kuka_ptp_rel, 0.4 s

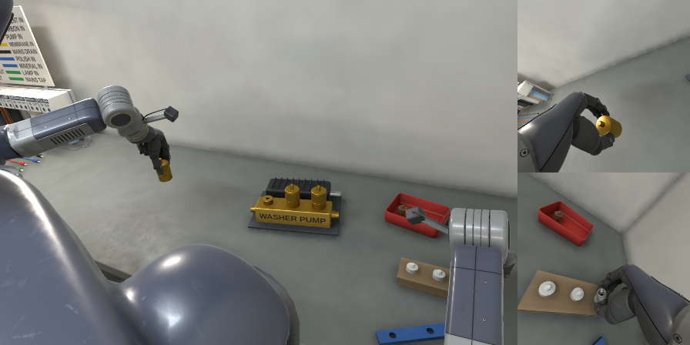R joints 60 50 -59 86 32 -75 21, 568 -384 39, 0 0 -100, 97 -26 0, 15, tips 15 31 124, 24 62 125, 6 61 125, -10 40 64, -21 39 57. L joints 70 94 -80 108 62 -87 72, 490 349 178, 0 -1 -100, -82 -57 0, 30, tips 16 -25 124, 24 -70 125, 7 -70 125, -10 -43 56, -22 -41 51. Torso joints 589. Base. Camera -1 -334 594, 69 51 -51, 54 -84 -11

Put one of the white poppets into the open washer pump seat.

R: PTP_REL {A1 -1.01, A2 4.76, A3 1.83, A4 1.98, A5 3.19, A6 -5.07, A7 1.67}
R: GRIP(0.5)
R: SET_index({index_x -0.1, index_y -1.0, index_z 0.1})
R: SET_middle({middle_x 0.1, middle_y -1.0, middle_z -0.3})
R: SET_ring({ring_x 0.1, ring_y -0.1, ring_z -4.5})
R: SET_little({little_x 0.1, little_y 0.6, little_z -3.4})
L: PTP_REL {A1 0.09, A2 -0.05, A3 -0.04, A4 0.11, A5 -0.06, A6 0.04, A7 0.04}
L: GRIP(15.6)
